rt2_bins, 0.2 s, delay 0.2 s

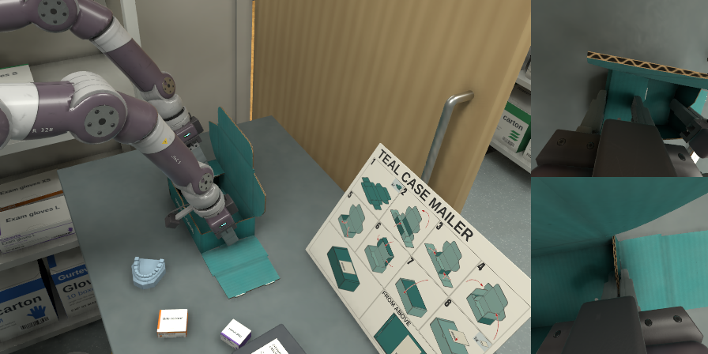R 573 -107 20, 35 1 -94, 1 -100 0, 7. L 583 92 86, 31 -24 -92, 1 -97 26, 43. Base. Camera 265 -808 846, 38 67 -64, 89 -46 4

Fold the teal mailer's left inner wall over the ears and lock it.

0 128 128 128 128 128 128 255 130 128 124 143 123 128 154 128 128 128
